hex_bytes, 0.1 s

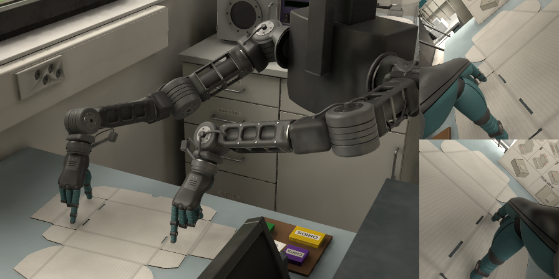R -340 839 1344, 0 100 1, -19 1 -98, 72, tips 15 -12 123, 15 106 124, 6 44 74, -10 40 66. L -62 832 1240, 1 100 0, 51 0 86, 72, tips 15 12 123, 15 -106 124, 6 -44 74, -10 -40 66. Base. Camera 859, 0 43 90, 100 1 0

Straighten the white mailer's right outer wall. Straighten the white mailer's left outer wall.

7FC806806800800800414800800800800800800800800800800800800800800800800800800415800800800800800800800800800800800800800800800
